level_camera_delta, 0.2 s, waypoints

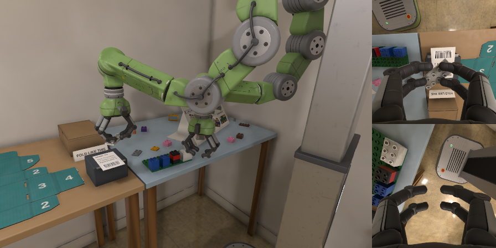R 65 381 731, 0 100 0, 91 0 -41, 23, tips 19 -19 131, 18 19 130, -18 19 131, -18 -19 131. L -223 311 690, 0 100 0, -83 0 -56, 9, tips 18 16 128, 18 -10 127, -18 -21 131, -18 20 131. Base. Camera 467, 1 34 94, 100 -3 0

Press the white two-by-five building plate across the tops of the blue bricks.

R500500500500500500499t500500500i500500500m500500500r500500500 L500500501500500500501t500501500i500500500m500510496r500490495 B499500504
